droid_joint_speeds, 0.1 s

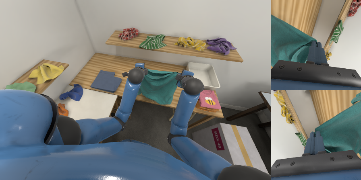R joints -9 17 136 -7 -96 -79, 585 -167 1170, 84 0 -54, -53 13 -84, 4. L joints -22 19 132 -18 -95 -72, 586 90 1170, 84 0 -54, 53 13 84, 2. Torso joints 696. Base. Camera 100 17 1611, 56 14 -82, 24 -97 0

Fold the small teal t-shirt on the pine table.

[-0.14, 0.00, -0.20, -0.09, 0.10, 0.06, 0.95, 0.21, -0.08, -0.08, 0.20, 0.15, -0.10, 0.96, 0.000, 0.000, 0.000, 0.00]
